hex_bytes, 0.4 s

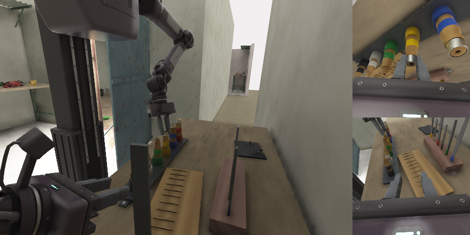R -113 218 273, 47 37 80, 86 0 -50, 38. L -41 264 690, 20 92 -35, 86 0 50, 19. Base. Camera 379, 1 28 96, 100 -2 0

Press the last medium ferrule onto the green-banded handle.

800800800800800800A897FB7FD809800800800B1B800800800
